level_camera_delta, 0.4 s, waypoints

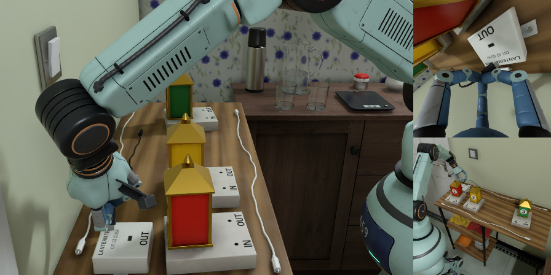R -160 401 623, -2 84 54, -87 26 -43, 1, tips 0 -10 133, 7 4 130, -7 5 134. Base. Camera 493, 0 40 92, 100 -1 0

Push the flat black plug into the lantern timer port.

R507501480540501503499t500504497i498499499m506496496 B500500500
